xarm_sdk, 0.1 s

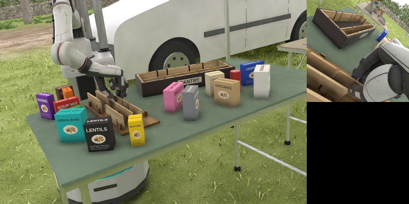R 687 130 69, -5 17 -98, -29 94 17, 1, tips 21 56 176, 34 78 178, 9 78 178, -14 59 81, -31 59 73. Base. Camera 1948 50 491, -92 17 -34, 23 97 -12
arm.set_servo_cartesian([687.2, 130.2, 69.1, 170.0, -0.2, -162.9])
arm.set_gripper_position(4)
arm.move_thumb(21.1, 56.2, 176.4)
arm.move_index(33.7, 78.1, 178.0)
arm.move_middle(8.8, 78.2, 177.9)
arm.move_ring(-14.4, 58.7, 80.8)
arm.move_little(-30.9, 58.5, 73.1)
base.move(0.0, 0.0, 0.0)

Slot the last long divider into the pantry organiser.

arm.set_servo_cartesian([685.7, 133.4, 79.0, 173.6, -0.2, -162.9])
arm.set_gripper_position(0)
arm.move_thumb(23.2, 77.2, 168.4)
arm.move_index(31.7, 68.9, 174.7)
arm.move_middle(8.0, 67.5, 173.0)
arm.move_ring(-14.3, 60.7, 79.1)
arm.move_little(-30.8, 59.4, 72.4)
